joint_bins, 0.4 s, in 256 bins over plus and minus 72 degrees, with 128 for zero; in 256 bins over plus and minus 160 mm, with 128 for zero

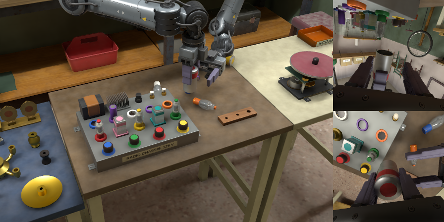R joints -3 2 -46 95 -32 -91 39, 258 47 197, 0 1 -100, -62 78 1, 44. L joints -7 34 -75 68 39 46 33, 232 97 158, 62 -79 -5, 79 62 0, 61. Torso joints 724. Base. Camera 1131 -442 880, -70 32 -64, 41 91 2

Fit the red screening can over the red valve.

111 137 156 146 117 130 108 93 128 153 112 160 122 86 112 166 128 128 128 128
